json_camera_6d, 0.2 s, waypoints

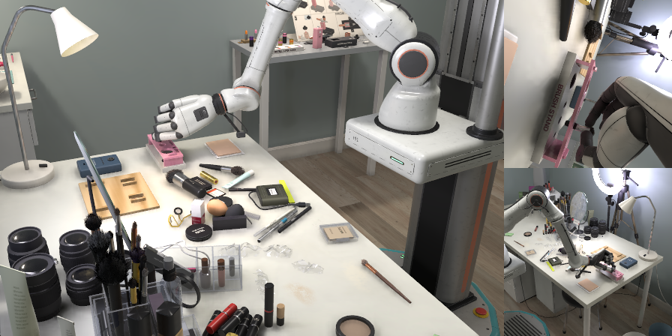R -284 -107 1615, -84 15 52, -44 38 -82, 1, tips 25 50 155, 26 81 158, 9 63 96, -14 59 85, -30 57 77. Base. Camera 1423, 0 -90 -44
{"arm": {"position": [-0.284, -0.107, 1.615], "rotation": [0.324, 0.912, 0.250, -0.438, 0.379, -0.815], "gripper": 0.001, "thumb": [0.025, 0.050, 0.155], "index": [0.026, 0.081, 0.158], "middle": [0.009, 0.063, 0.096], "ring": [-0.014, 0.059, 0.085], "little": [-0.030, 0.057, 0.077]}, "base": [0.000, 0.000, 0.000]}

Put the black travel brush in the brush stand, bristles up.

{"arm": {"position": [-0.284, -0.099, 1.618], "rotation": [0.324, 0.912, 0.251, -0.437, 0.379, -0.815], "gripper": 0.000, "thumb": [0.025, 0.053, 0.153], "index": [0.026, 0.077, 0.156], "middle": [0.009, 0.062, 0.096], "ring": [-0.014, 0.059, 0.085], "little": [-0.030, 0.057, 0.077]}, "base": [0.000, 0.000, 0.000]}
